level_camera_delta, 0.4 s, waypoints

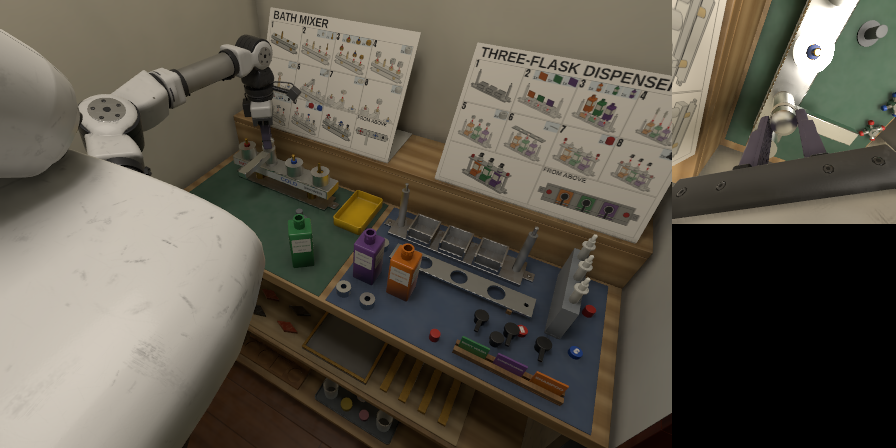R -186 533 872, 0 100 0, 13 0 -99, 31. Camera 676, -1 69 72, 100 1 0

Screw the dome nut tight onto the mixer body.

R500500501500561500489
